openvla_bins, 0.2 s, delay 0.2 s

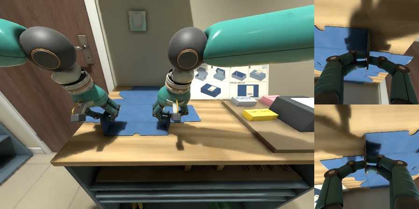R 38 46 377, -8 62 78, -100 -4 -6, 0, tips 0 -10 129, 12 6 130, -12 5 130. L -178 47 374, 6 62 78, -100 5 3, 0, tips 0 10 128, 12 -5 130, -12 -5 130. Base. Head 0 31. Camera 276, 0 -85 -52

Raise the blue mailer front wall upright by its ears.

141 137 114 128 128 128 0 128 128 128 128 128 128 128 128 128 142 137 114 128 130 129 1 128 127 128 128 129 128 128 129 128 128 128 128 128 128
